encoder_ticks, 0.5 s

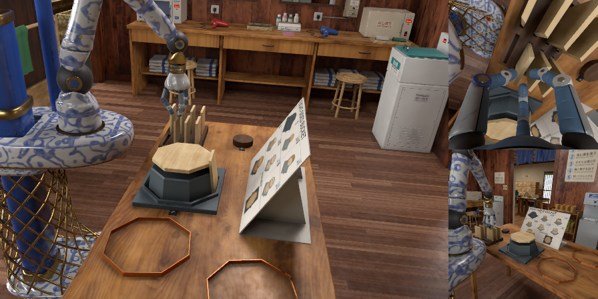R joints -13 10 4 128 -1 42 27, 386 93 146, 0 0 -100, 99 -17 0, 24, tips 0 -20 146, 17 10 146, -17 10 146. Torso joints 506. Base. Camera 451 -1261 684, 8 89 -45, 100 -6 5
1904,2163,2088,3501,2038,2530,2351,24,0,-20,146,17,10,146,-17,10,146,506,0,0,2048

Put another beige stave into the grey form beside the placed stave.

1907,2172,2088,3503,2040,2518,2347,24,0,-20,146,18,10,146,-16,10,146,506,0,0,2048
